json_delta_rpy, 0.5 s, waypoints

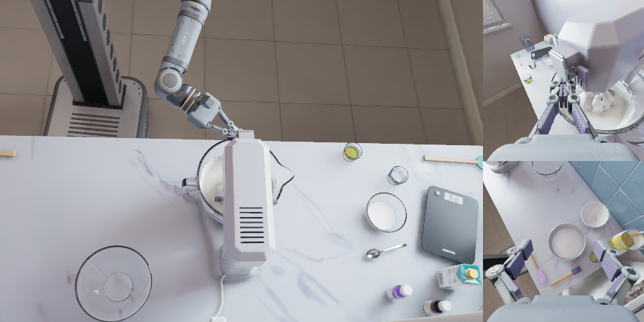R 634 -238 1142, 24 59 -77, 88 -48 -9, 106. L 423 571 1052, 45 85 -27, 86 -50 -15, 0. Camera 910 464 2082, -38 10 -92, -4 99 12

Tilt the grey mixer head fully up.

{"right": {"position": {"x": -0.1, "y": 1.2, "z": 0.3}, "rotation": {"roll": 0.0, "pitch": -0.1, "yaw": 0.0}}, "left": {"position": {"x": 20.1, "y": 1.7, "z": 67.3}, "rotation": {"roll": 4.0, "pitch": 7.1, "yaw": 1.5}}}
